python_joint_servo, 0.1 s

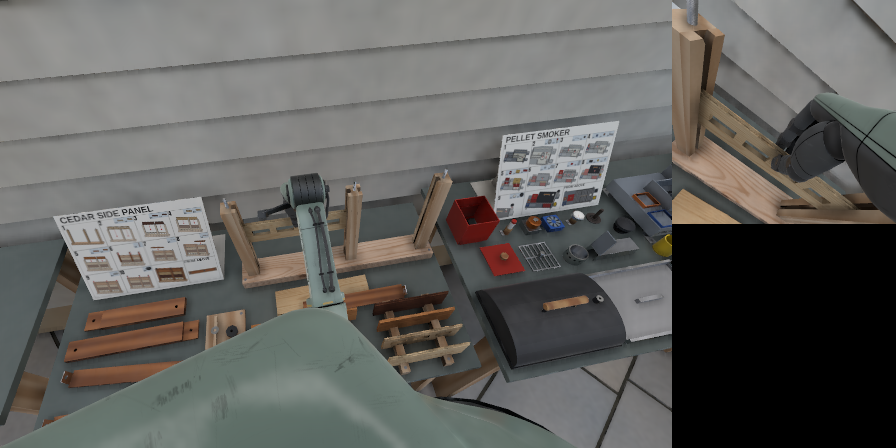R joints -75 22 95 3 -81 -2, 213 614 965, -3 -1 -100, 21 98 -2, 4, tips 20 42 149, 27 64 150, 5 64 149, -16 62 146. Torso joints 725. Base. Head 63 54. Camera 63 66 1696, 27 53 -81, 89 -45 0
arm.servo_j([-1.308, 0.386, 1.652, 0.051, -1.413, -0.037])
arm.gripper.move(0.004)
arm.move_thumb(0.020, 0.042, 0.149)
arm.move_index(0.027, 0.064, 0.150)
arm.move_middle(0.005, 0.064, 0.149)
arm.move_ring(-0.016, 0.062, 0.146)
torso.move(0.725)
base.move(0.000, 0.000, 0.000)
head.move(1.099, 0.938)

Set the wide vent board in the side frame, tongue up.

arm.servo_j([-1.308, 0.345, 1.561, 0.052, -1.274, -0.043])
arm.gripper.move(0.000)
arm.move_thumb(0.021, 0.053, 0.146)
arm.move_index(0.027, 0.055, 0.147)
arm.move_ring(-0.016, 0.059, 0.144)
head.move(1.098, 0.938)
